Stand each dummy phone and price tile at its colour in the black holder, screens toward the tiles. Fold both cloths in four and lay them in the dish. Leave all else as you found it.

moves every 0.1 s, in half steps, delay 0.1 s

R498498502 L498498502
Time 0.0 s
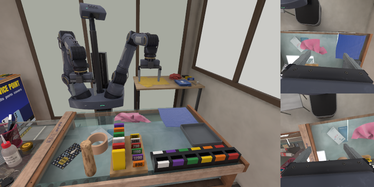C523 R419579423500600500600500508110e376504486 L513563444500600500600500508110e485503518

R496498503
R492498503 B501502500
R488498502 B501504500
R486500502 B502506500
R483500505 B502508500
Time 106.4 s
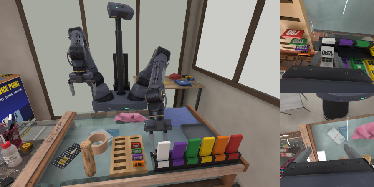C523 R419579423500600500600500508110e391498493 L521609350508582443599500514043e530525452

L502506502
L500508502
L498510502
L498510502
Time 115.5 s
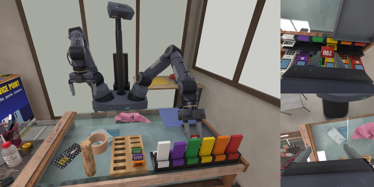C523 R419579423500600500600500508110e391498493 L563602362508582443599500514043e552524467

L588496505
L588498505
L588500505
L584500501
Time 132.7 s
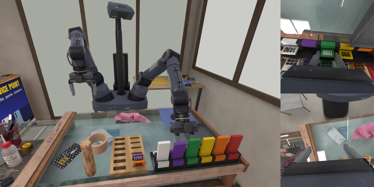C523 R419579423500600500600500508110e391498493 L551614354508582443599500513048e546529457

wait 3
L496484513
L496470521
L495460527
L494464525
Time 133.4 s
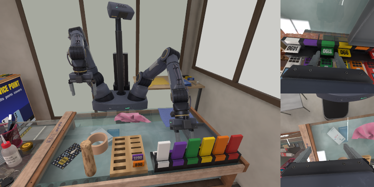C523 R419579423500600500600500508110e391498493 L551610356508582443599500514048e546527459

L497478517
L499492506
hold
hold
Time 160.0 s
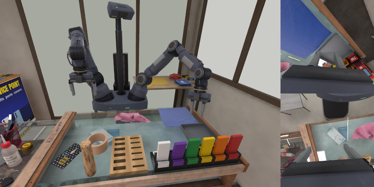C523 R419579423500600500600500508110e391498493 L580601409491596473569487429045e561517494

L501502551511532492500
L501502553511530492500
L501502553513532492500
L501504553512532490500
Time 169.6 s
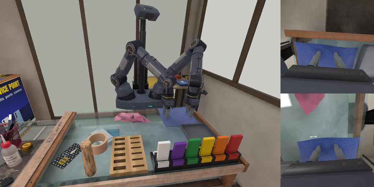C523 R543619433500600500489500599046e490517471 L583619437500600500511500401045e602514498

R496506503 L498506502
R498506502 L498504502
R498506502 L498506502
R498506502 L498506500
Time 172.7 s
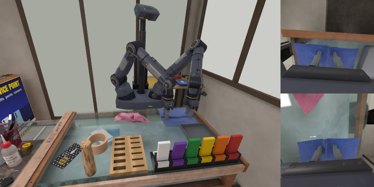C523 R543621433500600500489500599034e490517470 L583621437500600500511500401037e603515497

R498506502500500500497 L498504502500500500497
R498504502
R496504503500500500497
L498504502500500500508
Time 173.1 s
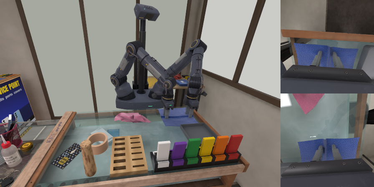C523 R543621433500600500489500599028e490517470 L583621437500600500511500401037e603515497

R498506500500500500497 L498504502500500500508
L498504502500500500508
R496506503500500500497 L498502502500500500508
R496504503 L498504502500500500497
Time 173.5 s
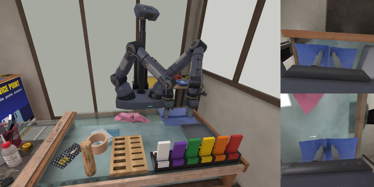C523 R543621433500600500489500599022e490517470 L583621437500600500511500401031e603515497

R496504503500500500497
hold
R498506500500500500497 L498504502500500500508
L498504502500500500497
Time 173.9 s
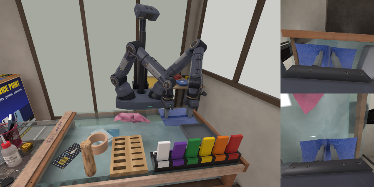C523 R543621433500600500489500599017e490517470 L583621437500600500511500401029e603515497

R496504503500500500497
hold
R496504503500500500497 L498502502500500500508
L498504502500500500497
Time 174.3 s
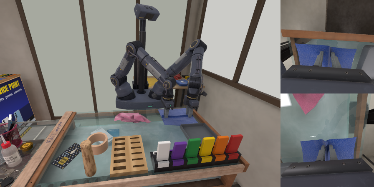C523 R543621433500600500489500599011e490517470 L583621437500600500511500401026e603515497

R498506502500500500497
hold
R498506500500500500497 L498502502500500500497
L498504502
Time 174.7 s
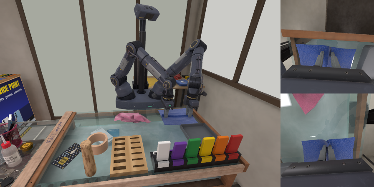C523 R543621433500600500489500599003e490517470 L583621437500600500511500401020e603515497

R496504503 L498504502500500500497
hold
L498504502500500500497
R496506503500500500508
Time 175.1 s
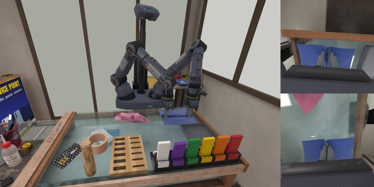C523 R543621433500600500489500599003e490517470 L583621437500600500511500401014e602515497

L498504502500500500497
hold
L498502502500500500497
L498504502
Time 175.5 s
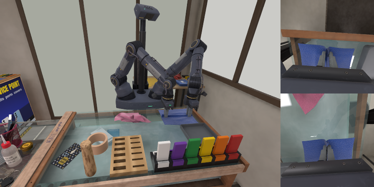C523 R543621433501600500489500599003e490517470 L583621437500600500511500401008e602515497

R496504503 L498504502500500500497
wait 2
R496506503
hold
L498504502500500500496
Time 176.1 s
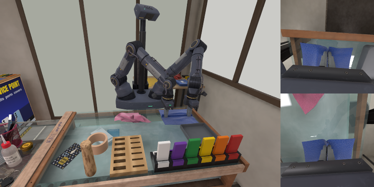C523 R543621433501600500489500599003e490517470 L583621437500600500511500401003e602515497

hold
hold
L498504502502500500508
hold
L498504502500500500500
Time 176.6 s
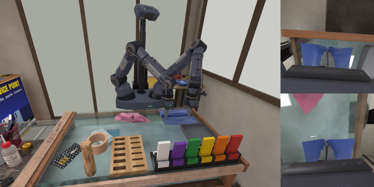C523 R543621433501600500489500599003e490517470 L583621437500600500511500401002e602515497

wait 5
R496504503
hold
hold
R496506503
hold
hold
R496496503500500502506 L499494504500500500506
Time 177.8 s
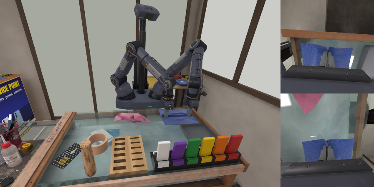C523 R543621433501600500489500599003e490517470 L583621437500600500511500401003e602515497

R497484507 L499482508
R496472511500500500500 L498470513
R495462517 L497462517
R495456519 L496456521
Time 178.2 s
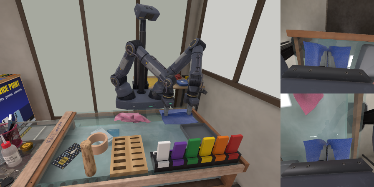C523 R543617434500600500489500599003e489516471 L583617439500600500511500401003e601513500

R494454523 L496454523
R495452527 L495452527
R493452530 L495452529
R493454530 L495454529
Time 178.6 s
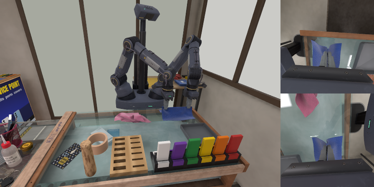C523 R542607439500600500489500599003e485511476 L582607444500600500511500401003e596508508

R493456530 L495456529
R495462527 L495462529
R494468525 L496466525
R496474521 L496474521
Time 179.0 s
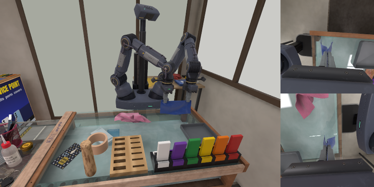C523 R542599445500600500489500599003e481507481 L581599449500600500511500401003e589503517

R497480517 L497480517
R496488511 L498488513
R497492507 L499492508
R497496505
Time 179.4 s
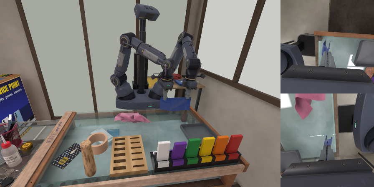C523 R541595448500600500489500599003e479506483 L581595452500600500511500401003e585502522

hold
hold
hold
hold
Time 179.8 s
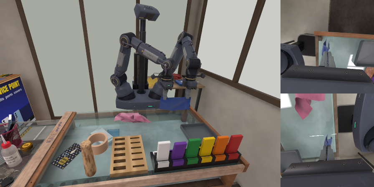C523 R541595448500600500489500599003e478505483 L581595452500600500511500401003e585501523

hold
R494498503
hold
hold
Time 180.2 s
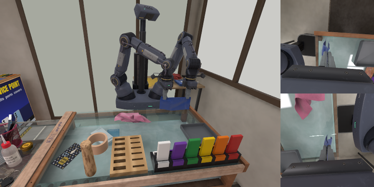C523 R541595448500600500489500599003e478505483 L581595452500600500511500401003e585501523

L498498502
hold
hold
hold
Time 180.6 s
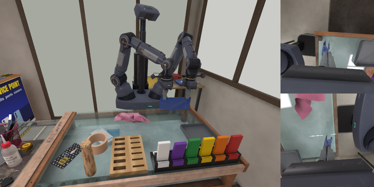C523 R541595448500600500489500599003e478505483 L581595452500600500511500401003e585501523

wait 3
R497502496 L499502496
R499508492 L499508492
R500512486504500501500 L500512486504500499500
R501514482508500501500 L501514482508500501500
R500518478510500500500 L500518478513500502500
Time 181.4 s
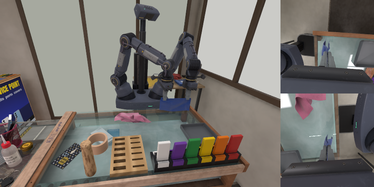C523 R541597446500600501489499599003e479506482 L581597450500600501511501401003e587502520

R502520475513500502500 L502520475514500501500
R501522473516500501500 L501522473514500501500
R501524471519500503500 L501524471516500501500
R501526471519500503500 L503526471518500501500
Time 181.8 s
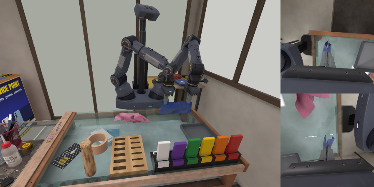C523 R542601441499599511489489599003e482511474 L582601445498599511511511401003e596508508

R501526471519500503500 L503526471518500501500
R501526471518500501500 L501524473518500501500
R501526471519500503500 L501524473518500501500e524550431
R501526471519500503500 L501524471519500503500
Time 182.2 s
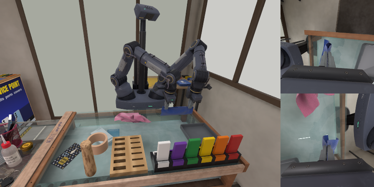C523 R543607434497597524489475596003e486520464 L583607439497597524511524404003e602516493

R501524471519500503500 L503526471519500503500
R501524471518500501500 L501524473519500503500
R499522474518500501500 L501522473518502501500
R500520476517502503500 L501520473516502501500
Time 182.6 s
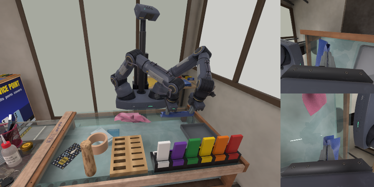C523 R543612428496593538489462592003e490531455 L583612432495593538511538408003e605526480

R500518476515500503500 L502518475514500501500
R502516479511500502500 L502514479512500500500
R501512482508500501500 L503510481508500501500
R500508486 L500506486504500501500
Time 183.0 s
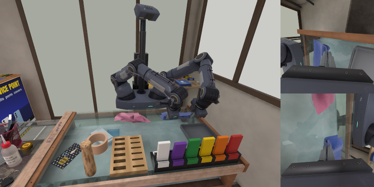C523 R544617422494587548491451587003e495545448 L584617426495587549510549413003e603536468

R498506490502500500500 L500506490
R497502494
hold
hold
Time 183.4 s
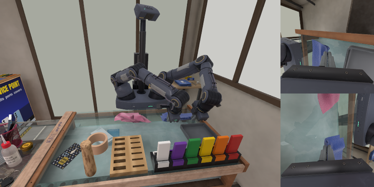C523 R544618420495587550490450586003e495548447 L584618424494587550510550414003e603538466

L498498500
L498498500
R498498502500500500517 L498498502500500498517
hold
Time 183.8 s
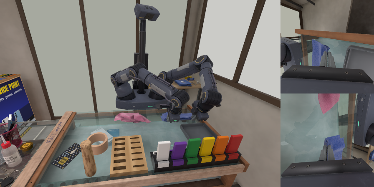C523 R544618419495587550490450586003e495548447 L584618424494587550510550414003e603538466

hold
hold
hold
hold
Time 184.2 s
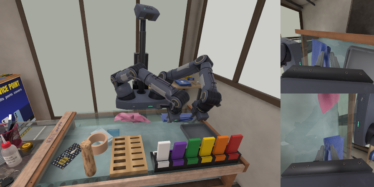C523 R544618419495587550491450586020e495549447 L584618424495587549510550414020e603538466

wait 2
R497494496 L497494494
R498488488 L500488488
R499482484498500500500 L499480484
R501476484496500499500 L501474482496500499500
R501466486487500498500 L499466484487500498500
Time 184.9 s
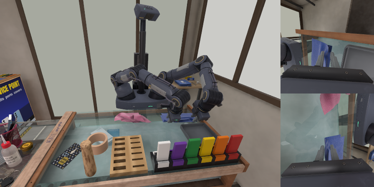C523 R544616417495587549491450586020e496551446 L584616421495587549510550414020e602538465

R500458488479500498500 L500458488479500498500
R497450496471500497500 L498450498473500497500
R496448503469500495500 L499446504467500496500
R496448513467500496500 L498448513465500496500
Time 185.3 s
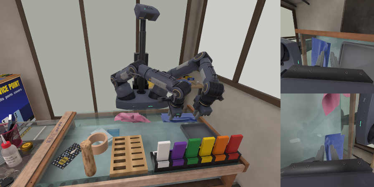C523 R545608414496593537490462592020e495542450 L585608418496592538511538408020e602532471

R497454517469500495500 L497454515469500495500
R496470513479500498500 L496472513481500497500
hold
hold
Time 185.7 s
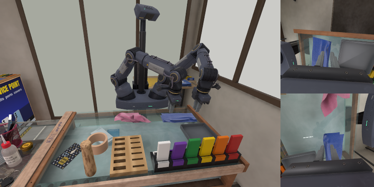C523 R545599417498598518489482598020e490526459 L584599421498598517511518402020e602520484

hold
R497498509500506498524 L498498500498506502524
R497500517499512496500e494484513 L496498499496512503500
R500502522497520494500 L495500495497518505500
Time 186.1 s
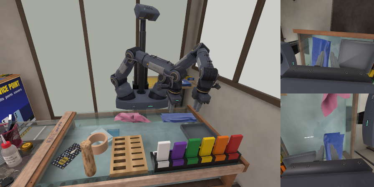C523 R545599417499598517491483598020e489525460 L584599420498599517510517402020e602520485

R503502526497526492500 L493502493497524507500
R503502528494530491500 L492504491495526509500
R503504528494530491500 L490504492495528509500
R505504528495528493500 L489504494495528507500
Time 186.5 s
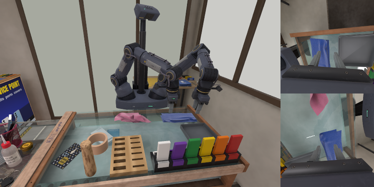C523 R546600421506599514507485599044e486519465 L584600419496599515493515401044e603522484

R507504525495528495500 L489504494497526507500
R508504525495530493500 L487504494497528509500e512518490
R508504525495530493500 L487506494497528509500
R508506523495528495500 L485506497497528509500
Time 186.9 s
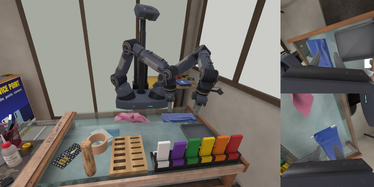C523 R547601427514599508528489595044e484514470 L582601417493599514472512405044e605524483

R510506523493530495500 L483506497499528508500
R512506520493530495500 L483506497499528508500
R512506520493530495500 L484506499499528506500
R511506518493530495500 L484506499499528506500
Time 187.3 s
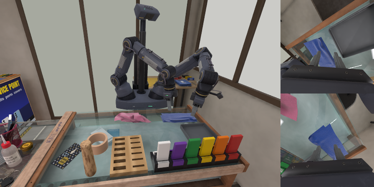C523 R550603431518598500547491588044e485511476 L579603416490598515453509412044e606527480

R511506518493528497500 L482506501501528508500
R513506516491528497500 L482506501501528508500
R513508514491530497500 L482506503501528508500
R513508514491530497500 L481508505499528508500
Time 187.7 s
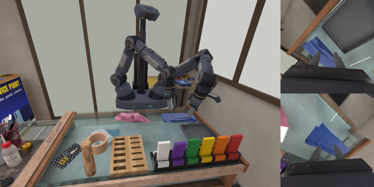C523 R553604434520598491565494576044e488509483 L576604416488598518435506424044e607530478

R514508512492530499500 L481508505501530508500
R514508512492528499500 L481508507501530506500
R514510510494530499500 L481510509501530506500
R511510506494530499500 L481510509503528506500
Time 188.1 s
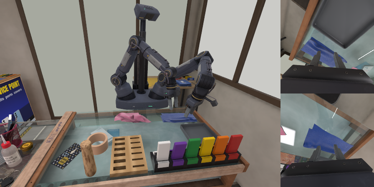C523 R556606436517597481580498560044e494509490 L572606416487597522420503440044e607533475

R513510504494530499500 L481510509503528506500
R513512504494528499500 L482512511503530506500
R511514502494530499500 L484514513505530503500
R510514498494530499500 L484514513504530501500e501520482
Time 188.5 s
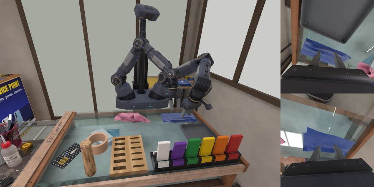C523 R559609437513596474591499542044e501512497 L569609418488596527409500458044e607535472

R509518496496530499500 L484516513504530501500
R509520494496530499500 L486520515504530501500
R509522492496530499500 L486522515504530501500
R507518495496524499500 L490518514502524500500
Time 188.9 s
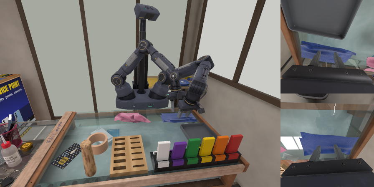C523 R562613436507595468598500521044e509517501 L566613421493594532402500479044e607539469

R504512497498516500500 L494512511502516500500
R500506498498508500500 L495506507500508500500
L496502503500504500500
hold
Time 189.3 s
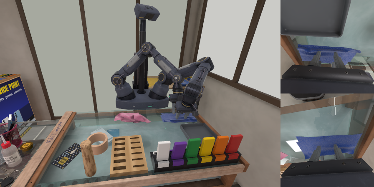C523 R563616435502594466600500508044e514521503 L565616423497594534400500492044e606541467

hold
hold
R498502502 L498502502
R498506502 L498506502
R496508503 L498506502
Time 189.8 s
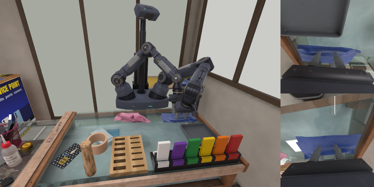C523 R563616435503594465600500508044e514521503 L565616423497594534400500492044e606541467

R496506503 L498506500
R498506500 L498506500
R498506500 L498506502
R498506502 L498506502
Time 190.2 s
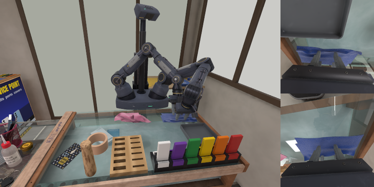C523 R563618435503594466600500508044e515522503 L565618423497594534400500492044e606541466

R498506502 L496506503
R498506502 L496504503
R498504500 L498504502
R496504501 L498506502
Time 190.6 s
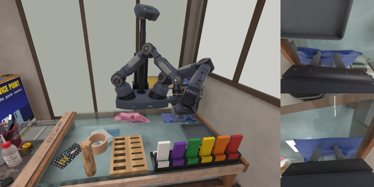C523 R563620435503594466600500508044e515523503 L565620423497594534400500492044e606542466

R498498502 L498498502
hold
hold
hold
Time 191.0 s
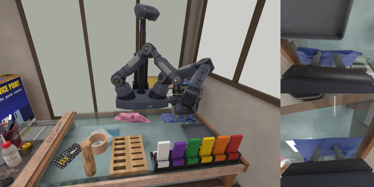C523 R563620435503594466600500508044e515523503 L565620423497594534400500492044e607542466

hold
hold
R496500501
R496502501 L498500500
L498502500
R498504500
L498504502
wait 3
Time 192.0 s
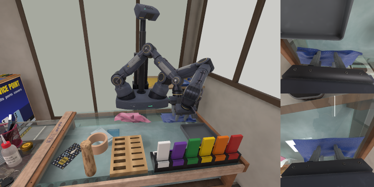C523 R563620435503594465600500508044e515523502 L565620423497594534400500492044e607542466

R496504503500502500497 L498504502500500500497
hold
L498502502
R498504500502500500508 L498502502500500498497
L498504502
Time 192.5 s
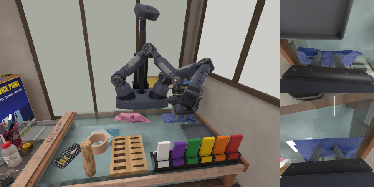C523 R563620435503594465600500507042e515523503 L565620423497594534400499492038e607542466

R496504503500500500497 L498504502500500498497
R496502503
L500502502500500500497
R498504500500500500508
